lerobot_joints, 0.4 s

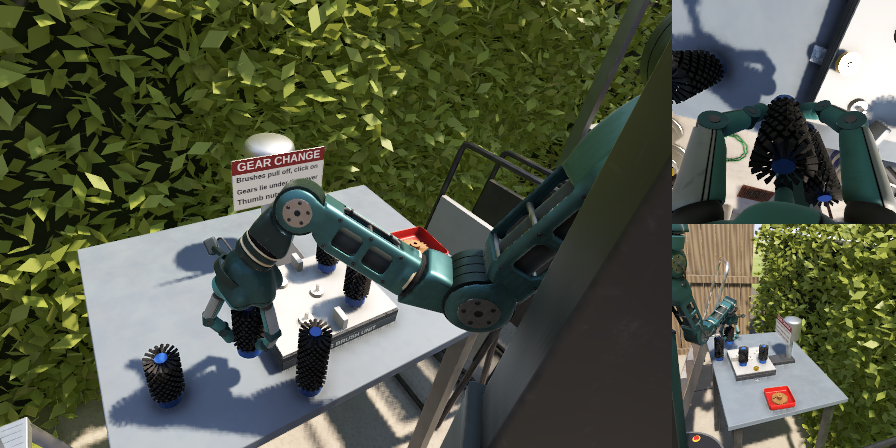R joints -97 16 99 19 -79 152, -12 433 103, 0 1 -100, 61 -80 -1, 42, tips 0 -29 152, 26 15 152, -24 14 152. Torso joints 761. Base. Camera -390 206 624, 79 22 -57, 33 -94 10
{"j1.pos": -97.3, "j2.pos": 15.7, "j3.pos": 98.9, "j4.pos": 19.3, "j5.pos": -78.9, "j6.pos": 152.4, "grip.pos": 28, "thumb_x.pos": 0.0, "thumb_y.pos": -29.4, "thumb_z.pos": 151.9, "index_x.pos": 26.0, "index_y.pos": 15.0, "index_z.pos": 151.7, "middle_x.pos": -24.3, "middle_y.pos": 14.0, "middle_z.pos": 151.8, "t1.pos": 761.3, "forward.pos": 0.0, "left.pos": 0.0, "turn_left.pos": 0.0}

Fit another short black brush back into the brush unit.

{"j1.pos": -82.6, "j2.pos": 19.1, "j3.pos": 97.0, "j4.pos": 27.9, "j5.pos": -86.2, "j6.pos": 138.8, "grip.pos": 18, "thumb_x.pos": 0.0, "thumb_y.pos": 3.7, "thumb_z.pos": 134.5, "index_x.pos": -12.5, "index_y.pos": -7.7, "index_z.pos": 125.3, "middle_x.pos": 14.8, "middle_y.pos": -8.5, "middle_z.pos": 123.4, "t1.pos": 761.3, "forward.pos": 0.0, "left.pos": 0.0, "turn_left.pos": 0.0}
